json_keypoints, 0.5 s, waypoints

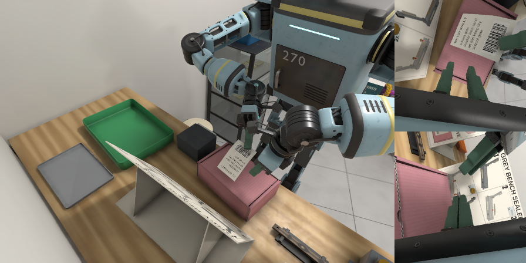R 469 53 180, 75 54 -37, 44 -1 90, 0. L 524 128 185, 6 -34 -94, -98 -18 1, 24. Base. Camera 934 328 704, -50 -55 -67, -74 67 0
{"right": {"points": [378.6, -11.7, 223.8, 464.8, 53.6, 170.6, 473.7, 53.4, 188.8]}, "left": {"points": [517.4, 169.0, 298.0, 502.8, 124.2, 185.5, 546.0, 132.3, 185.2]}, "base": [0.0, 0.0, 0.000]}

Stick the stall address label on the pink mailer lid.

{"right": {"points": [381.8, -10.1, 210.2, 468.9, 54.6, 158.0, 477.6, 54.4, 176.0]}, "left": {"points": [517.1, 168.4, 298.2, 502.5, 123.6, 185.6, 545.7, 131.7, 185.4]}, "base": [-0.1, 0.1, 0.000]}
